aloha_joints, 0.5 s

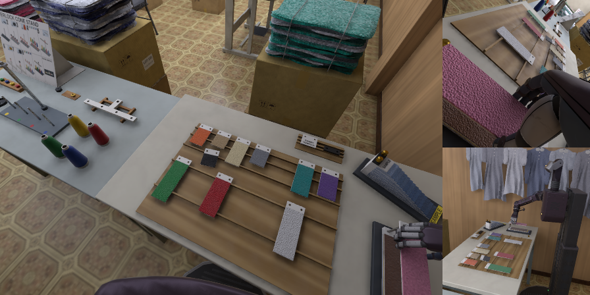R joints 10 81 -37 77 127 -67 -107, 331 -432 873, 0 0 -100, 16 99 0, 54, tips 13 6 105, 18 72 106, 3 72 105, -11 73 102, -24 69 92. Torso joints 727. Base. Head 15 54. Camera 120 15 1438, 56 16 -81, 26 -96 0
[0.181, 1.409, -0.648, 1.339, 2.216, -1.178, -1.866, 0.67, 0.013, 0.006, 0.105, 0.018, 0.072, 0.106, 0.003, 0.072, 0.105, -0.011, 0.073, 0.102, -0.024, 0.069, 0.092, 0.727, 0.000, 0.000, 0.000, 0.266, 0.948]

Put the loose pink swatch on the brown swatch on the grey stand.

[0.199, 1.285, -0.662, 1.210, 2.145, -1.187, -1.925, 0.48, 0.012, 0.017, 0.105, 0.018, 0.066, 0.106, 0.004, 0.069, 0.105, -0.010, 0.071, 0.102, -0.024, 0.069, 0.092, 0.727, 0.000, 0.000, 0.000, 0.266, 0.948]
